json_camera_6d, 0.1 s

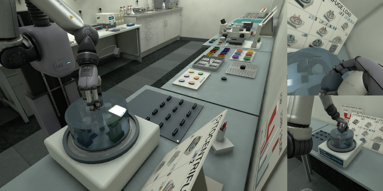R -143 22 506, 6 85 53, 5 52 -85, 36, tips 17 14 104, 21 61 105, 6 64 106, -8 36 47. Base. Camera 489, -5 -85 -52
{"arm": {"position": [-0.143, 0.022, 0.506], "rotation": [0.997, -0.080, 0.010, 0.051, 0.524, -0.850], "gripper": 0.036, "thumb": [0.017, 0.014, 0.104], "index": [0.021, 0.061, 0.105], "middle": [0.006, 0.064, 0.106], "ring": [-0.008, 0.036, 0.047]}, "base": [0.000, 0.000, 0.000]}

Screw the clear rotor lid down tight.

{"arm": {"position": [-0.147, 0.021, 0.509], "rotation": [0.851, 0.237, -0.470, -0.523, 0.467, -0.713], "gripper": 0.020, "thumb": [0.013, 0.020, 0.104], "index": [0.019, 0.054, 0.104], "middle": [0.005, 0.052, 0.103], "ring": [-0.008, 0.036, 0.046]}, "base": [0.000, 0.000, 0.000]}
